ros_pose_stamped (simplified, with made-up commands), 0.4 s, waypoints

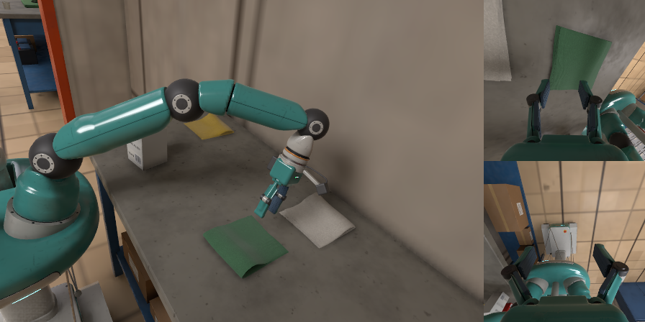R 554 -85 1114, 0 0 -100, 0 -100 0, 96. L 386 590 955, 1 -38 -92, 22 -90 37, 52. Camera 781 163 1453, -65 54 -54, 57 81 11
right_pose: {position: {x: 0.5541, y: -0.0848, z: 1.1144}, orientation: {x: -1.000, y: 0.000, z: 0.000, w: 0.000}}
right_gripper: {position: 0.0960}
left_pose: {position: {x: 0.3856, y: 0.5900, z: 0.9550}, orientation: {x: 0.975, y: 0.108, z: -0.018, w: 0.194}}
left_gripper: {position: 0.0521}

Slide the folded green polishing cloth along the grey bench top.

right_pose: {position: {x: 0.5547, y: -0.0844, z: 1.1140}, orientation: {x: -1.000, y: 0.000, z: 0.000, w: 0.000}}
left_pose: {position: {x: 0.3913, y: 0.5630, z: 0.9547}, orientation: {x: 0.935, y: 0.330, z: -0.042, w: 0.122}}
left_gripper: {position: 0.0598}
